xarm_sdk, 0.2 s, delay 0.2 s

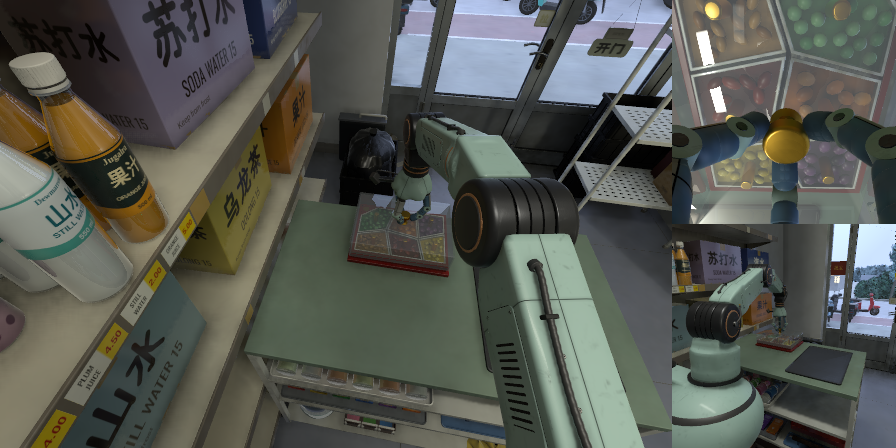R 648 153 110, -1 -1 -100, 87 -49 -1, 24, tips 0 -19 146, 18 12 147, -17 10 146. Base. Camera 49 225 724, 65 12 -75, 19 -98 0
arm.set_servo_cartesian([648.2, 153.3, 110.1, -179.5, 0.6, 60.4])
arm.set_gripper_position(146)
arm.move_thumb(0.0, -19.2, 146.5)
arm.move_index(17.9, 12.1, 146.8)
arm.move_middle(-16.9, 10.5, 146.2)
base.move(0.0, 0.0, 0.0)

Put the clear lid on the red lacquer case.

arm.set_servo_cartesian([648.4, 153.3, 102.1, -179.5, 0.6, 60.4])
arm.set_gripper_position(58)
arm.move_thumb(0.0, -8.0, 141.5)
arm.move_index(3.1, 3.5, 139.6)
arm.move_middle(-3.9, 4.0, 140.0)
